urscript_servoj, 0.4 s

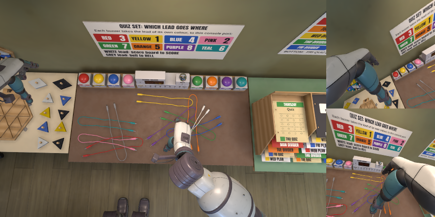R joints 92 72 -54 128 65 -84 77, 627 -296 389, 8 24 -97, 94 -33 -1, 80, tips 22 -12 152, 21 121 155, 8 54 93. L joints 99 37 -38 95 52 -107 34, 796 240 530, 0 0 -100, -100 0 0, 83, tips 21 14 152, 22 -126 154, 8 -54 93. Torso joints 493. Base. Camera 550 -255 1236, 22 0 -98, 2 -100 1
servoj([1.6103, 1.2566, -0.9451, 2.2392, 1.1325, -1.4681, 1.3364]) # right
rq_move(84) # right
set_thumb([0.022, -0.012, 0.152]) # right
set_index([0.021, 0.121, 0.155]) # right
set_middle([0.008, 0.054, 0.093]) # right
servoj([1.7325, 0.6392, -0.6632, 1.6516, 0.9148, -1.8616, 0.5994]) # left
rq_move(76) # left
set_thumb([0.021, 0.014, 0.152]) # left
set_index([0.022, -0.126, 0.154]) # left
set_middle([0.008, -0.054, 0.093]) # left
set_torso([0.493])
set_base([0.000, 0.000, 0.0000])

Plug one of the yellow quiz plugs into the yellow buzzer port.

servoj([1.4943, 1.1743, -0.9959, 2.1650, 1.0037, -1.3219, 1.3253]) # right
rq_move(130) # right
set_thumb([0.021, 0.001, 0.154]) # right
set_index([0.022, 0.105, 0.155]) # right
servoj([1.7323, 0.6401, -0.6621, 1.6530, 0.9158, -1.8621, 0.5998]) # left
set_thumb([0.022, 0.014, 0.152]) # left
set_index([0.022, -0.130, 0.153]) # left
set_base([0.000, 0.000, 0.0001])
